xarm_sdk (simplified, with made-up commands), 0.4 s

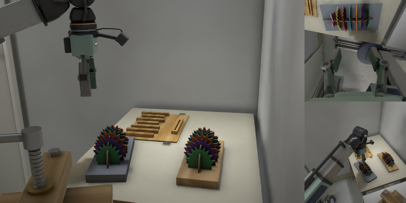R 347 -515 210, 1 1 -100, -97 -24 -1, 61. Base. Camera -369 -871 401, 93 25 -28, 25 -97 -3
arm.set_servo_cartesian([347.3, -515.0, 210.0, -179.3, 0.5, -76.3])
arm.set_gripper_position(540)
base.move(0.0, 0.0, 0.0)

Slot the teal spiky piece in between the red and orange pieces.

arm.set_servo_cartesian([346.5, -512.9, 210.0, -179.3, 0.5, -76.3])
arm.set_gripper_position(849)
base.move(-0.3, 0.0, 0.0)
